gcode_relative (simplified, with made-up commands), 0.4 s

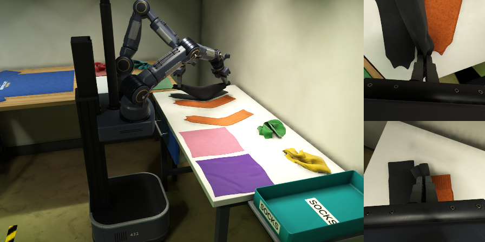R 680 138 906, 49 24 -84, 44 -90 0, 4. L 383 155 903, 0 0 -100, -52 -85 0, 4. Base. Camera -124 -1621 1568, 25 86 -44, 96 -28 1

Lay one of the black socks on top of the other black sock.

T1 G91 G1 X0.0 Y30.8 Z-21.9 A0.0 B0.0 C0.0 S1.2
T2 G91 G1 X0.5 Y30.8 Z-22.8 A0.0 B0.0 C0.0 S0.0
